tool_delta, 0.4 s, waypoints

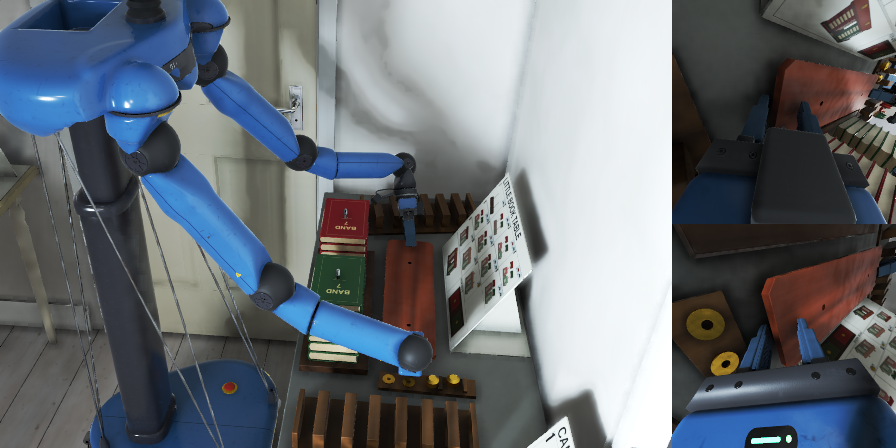R 189 1177 1184, 6 71 70, 7 -71 71, 38. L 231 1175 1623, 10 77 -64, -7 -63 -77, 43. Base. Camera 1209, 1 57 82, 100 -2 0

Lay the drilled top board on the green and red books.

R500500501500500500495 L500500501500500500495 B500500500
